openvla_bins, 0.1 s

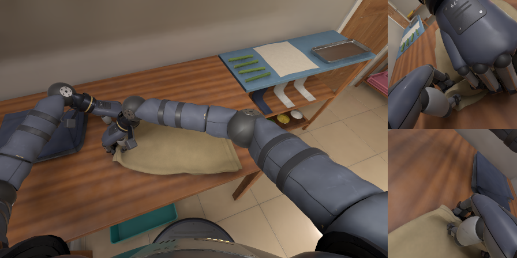R -264 81 630, 1 57 82, -98 16 -10, 4, tips 15 45 120, 19 65 125, 4 64 125, -13 61 123, -28 61 109. L -289 -10 690, 5 56 83, -97 24 -9, 2, tips 21 -43 121, 22 -61 126, 4 -59 125, -13 -55 122, -27 -56 109. Base. Camera 577, 0 -57 -82

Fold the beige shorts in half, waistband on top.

129 126 125 128 128 128 0 128 128 128 128 128 128 128 128 128 128 128 128 128 128 128 129 126 125 128 128 128 0 128 128 128 128 128 128 128 128 128 128 128 128 128 128 128 128 128 128
